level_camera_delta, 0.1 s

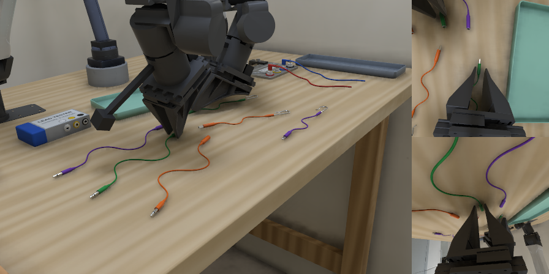R -64 251 614, 19 86 46, -80 -13 58, 17. L -33 248 737, -42 87 -26, -54 -1 84, 17. Camera 266, -2 40 92, 100 4 0

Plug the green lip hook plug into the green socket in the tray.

R501500499499500498496 L501503498499500500500
